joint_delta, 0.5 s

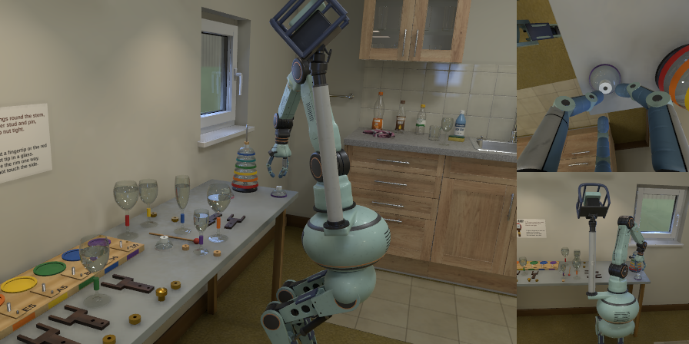R joints 46 6 125 13 42 -13, 244 -257 105, 1 1 -100, 75 -67 0, 37, tips 0 -8 146, 25 14 147, -37 22 146. Torso joints 154. Base. Camera -361 1622 611, 34 -91 -24, -93 -36 4

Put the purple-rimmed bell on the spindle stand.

R486533505503461506501t500500500i500500500m500500500 B500500500
